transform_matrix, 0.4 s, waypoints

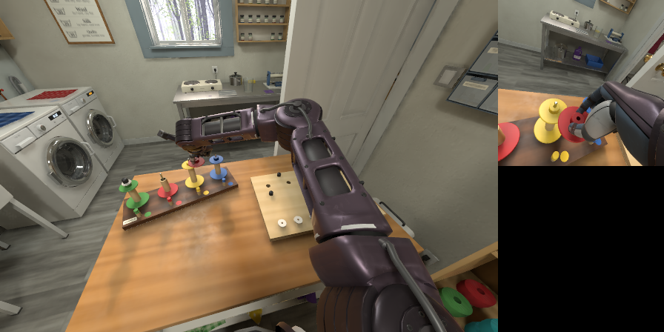R 638 -141 184, 24 23 -94, 68 -73 -1, 8, tips 13 25 104, 13 54 105, 6 38 53, -8 36 47, -18 35 43. Base. Head -32 39. Camera 124 -47 550, 65 -41 -64, -53 -85 0
matrix: 0.689 0.683 0.242 0.638 0.642 -0.730 0.234 -0.141 0.337 -0.006 -0.942 0.184; gripper: 0.008; thumb: 0.013 0.025 0.104; index: 0.013 0.054 0.105; middle: 0.006 0.038 0.053; ring: -0.008 0.036 0.047; little: -0.018 0.035 0.043
base: 0.000 0.000 0.000
head: -0.562 0.687

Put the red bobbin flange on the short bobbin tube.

matrix: 0.633 0.740 0.226 0.688 0.695 -0.672 0.255 -0.032 0.340 -0.005 -0.940 0.193; gripper: 0.000; thumb: 0.014 0.038 0.101; index: 0.015 0.042 0.102; ring: -0.008 0.036 0.048
head: -0.560 0.687
